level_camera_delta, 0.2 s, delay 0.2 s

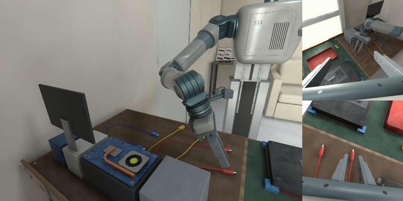R 208 347 370, 42 90 -15, -33 0 -95, 29. L 480 -6 425, -72 64 -27, -44 -12 89, 128. Base. Camera 400, -2 36 93, 100 5 0

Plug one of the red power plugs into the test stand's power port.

R508521498500499500500 L500500500500500500500 B500500500
